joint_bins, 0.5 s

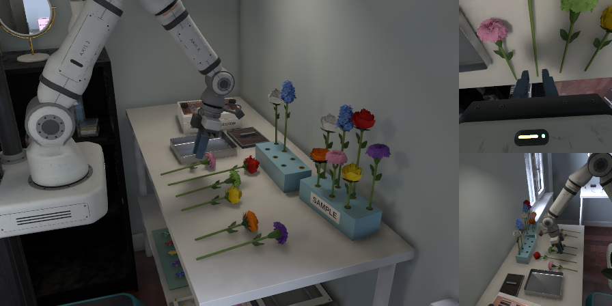R joints -4 27 119 1 52 1, 445 32 95, -31 -1 -95, 4 -100 0, 23. Torso joints 466. Camera 207 -1132 660, 25 87 -43, 96 -28 -1

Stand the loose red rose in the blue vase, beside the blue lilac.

127 138 130 129 131 128 54 128
